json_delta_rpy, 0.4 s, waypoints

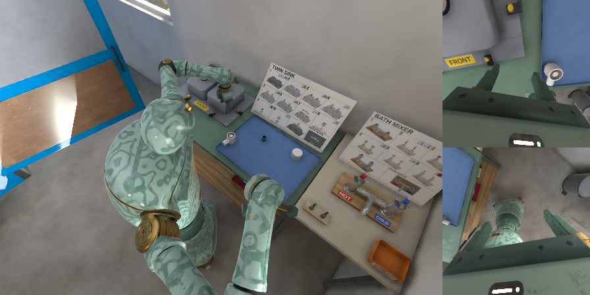R 365 -189 381, 0 0 -100, 0 -100 0, 110. L 280 534 169, -1 1 -100, 40 -92 -1, 68. Base. Camera 275 -380 1067, -2 56 -83, 100 -1 -3

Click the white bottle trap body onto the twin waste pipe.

{"right": {"position": {"x": 0.4, "y": 0.0, "z": -0.1}}, "left": {"position": {"x": 26.7, "y": -119.0, "z": -50.7}, "rotation": {"roll": -0.5, "pitch": 0.3, "yaw": 28.9}}, "base": {"forward": -0.1, "left": 0.1, "turn_left": 0.0}}
